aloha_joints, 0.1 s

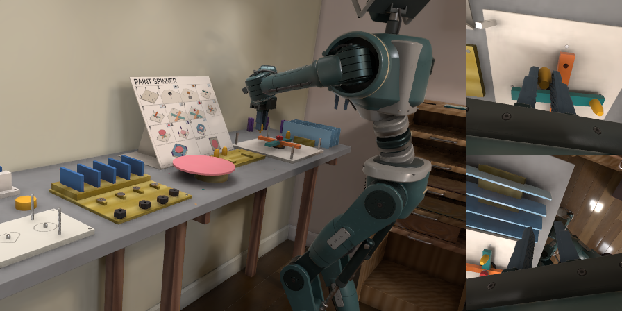R joints 66 98 -64 133 -86 90 96, 285 -380 179, 0 0 -100, -87 -50 0, 29. L joints 70 -1 -75 70 -114 97 60, 480 -60 85, 0 0 -100, -11 -99 0, 18. Torso joints 391. Base. Camera -350 1370 389, 53 -81 -25, -81 -57 10
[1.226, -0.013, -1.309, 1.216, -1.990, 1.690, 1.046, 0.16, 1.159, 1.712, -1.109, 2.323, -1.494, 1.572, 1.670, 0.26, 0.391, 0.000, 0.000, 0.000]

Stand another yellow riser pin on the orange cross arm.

[1.229, -0.121, -1.320, 1.080, -2.018, 1.659, 1.122, 0.08, 1.159, 1.711, -1.108, 2.323, -1.493, 1.572, 1.671, 0.26, 0.391, 0.000, 0.000, 0.000]
